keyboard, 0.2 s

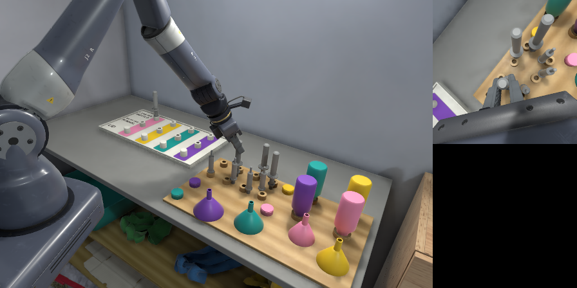R 89 449 817, 48 87 15, 32 -1 -95, 17. Base. Camera 1326, 2 47 88, 100 -4 0

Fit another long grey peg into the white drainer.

> r4 x17
